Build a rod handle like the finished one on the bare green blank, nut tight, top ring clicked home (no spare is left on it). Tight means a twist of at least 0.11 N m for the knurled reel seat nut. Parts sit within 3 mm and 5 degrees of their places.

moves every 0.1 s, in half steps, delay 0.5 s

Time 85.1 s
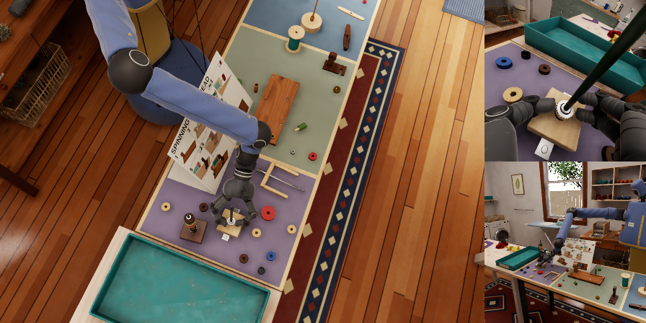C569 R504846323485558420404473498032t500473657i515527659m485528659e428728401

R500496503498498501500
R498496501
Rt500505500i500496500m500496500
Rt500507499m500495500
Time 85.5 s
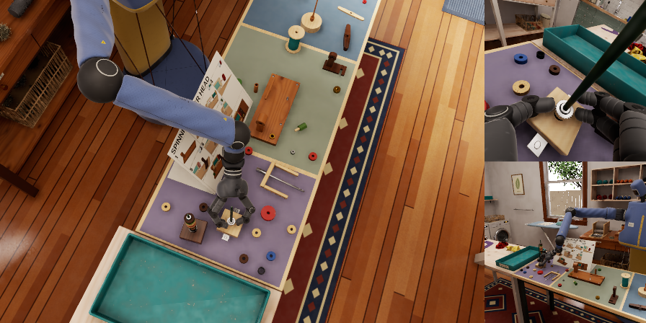C569 R504845323501559419406473480033t500471659i515527660m485527660e413730396

Ri500495500m500495500
R500498503500500500500t500499500i500495500m500495500
Ri500496500m500495500
Ri500495500m500495500
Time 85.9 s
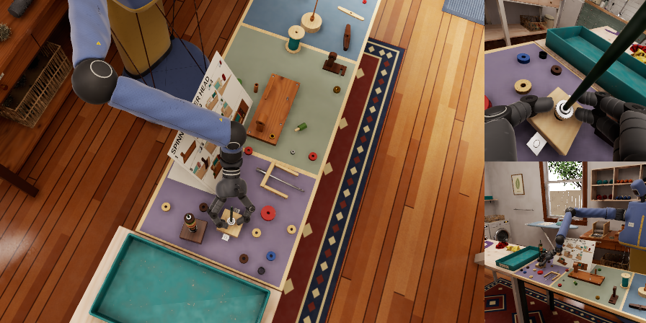C569 R504845323502558419406473479033t500471659i515527660m485526660e412730396

Ri500495500m500501500
hold
Ri500495501
Ri500495500
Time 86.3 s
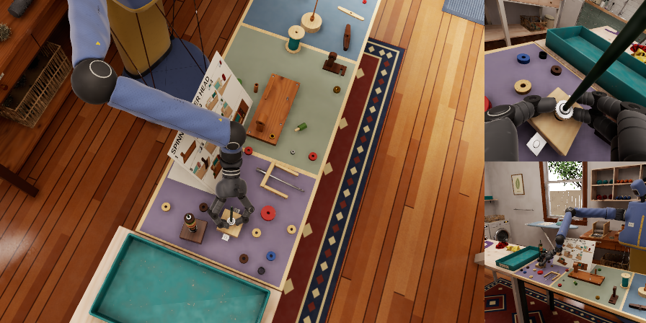C569 R504845323502558419406474479024t500474659i515521660m485521660e412730396

Ri500495500
Ri500495500
Ri500495500
Rt500505499i500498499m500498499
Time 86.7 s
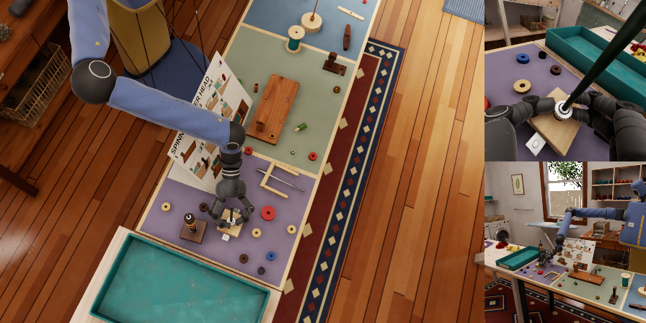C569 R504845323502558419406474479022t500473659i515515660m485521660e412730396

Rt500512496i500495496m500492497
Rt500518492i500491493m500487494
Rt500517491i500490494m500486493
Rt500517491i500492496m500484493
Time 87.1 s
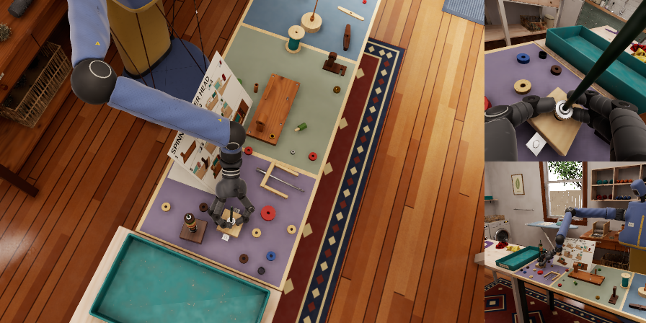C569 R504846323502558419406474479019t500473659i515509660m485521660e412730396

Rt500516492i500494498m500483493
Ri500496499
Rm500483492
R495494504499502498500
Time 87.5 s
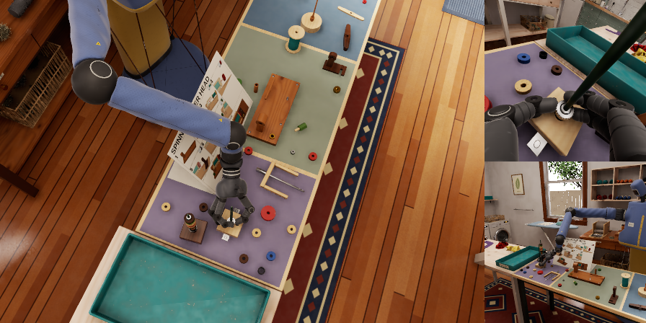C569 R505846323502558419406473479011t500478658i515504656m485521660e413730396

R494496502499512498500e513530501
R494496502500522500500
R495496504498528501500
R495496504498530501500
R495496504500532500500
